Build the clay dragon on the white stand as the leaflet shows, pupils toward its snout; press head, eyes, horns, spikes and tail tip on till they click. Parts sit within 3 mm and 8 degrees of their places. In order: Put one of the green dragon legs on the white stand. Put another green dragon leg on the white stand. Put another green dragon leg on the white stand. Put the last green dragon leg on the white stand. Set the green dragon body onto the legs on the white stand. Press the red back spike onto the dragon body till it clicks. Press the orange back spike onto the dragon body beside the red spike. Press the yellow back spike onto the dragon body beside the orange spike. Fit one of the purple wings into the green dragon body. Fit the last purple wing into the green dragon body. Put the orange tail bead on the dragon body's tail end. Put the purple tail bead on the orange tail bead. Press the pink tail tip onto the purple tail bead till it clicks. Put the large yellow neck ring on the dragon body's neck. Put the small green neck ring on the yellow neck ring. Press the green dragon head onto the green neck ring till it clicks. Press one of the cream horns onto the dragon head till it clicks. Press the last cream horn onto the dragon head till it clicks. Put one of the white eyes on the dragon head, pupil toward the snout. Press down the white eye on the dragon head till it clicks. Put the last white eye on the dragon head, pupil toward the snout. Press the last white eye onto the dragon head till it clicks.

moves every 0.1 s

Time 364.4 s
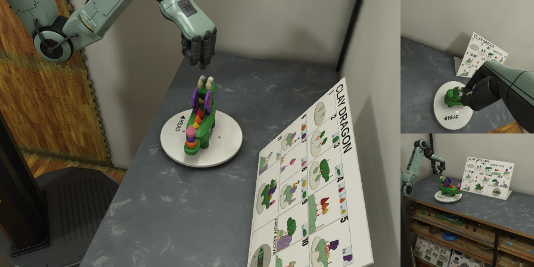C544 R500624448500600500572500431000t519542648i522570650m508553590r487548579e408619470

R499512500
R500509499
R500507500
R500506500
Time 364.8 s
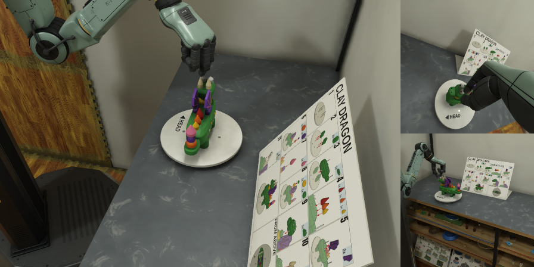C544 R500628448500600501572500431000t519542648i522570650m508553590r487548579e405620470

R499507500
R499510500
Ri499503500
Ri499505501
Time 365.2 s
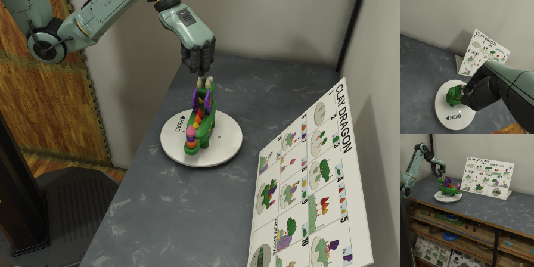C544 R500629448501600500572499431000t519542648i522566649m508553590r487548579e404620470

R500505500
R501502500i499507502
R501500500
R500498499i499507502
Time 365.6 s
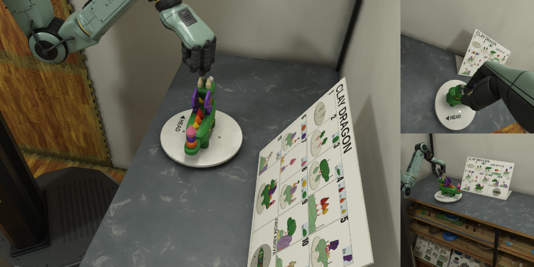C544 R500628448501600500572500431000t519542648i522569649m508553590r487548579e405620470

R500495499
R500492500
R500488500i500499500
R500487500i500497499
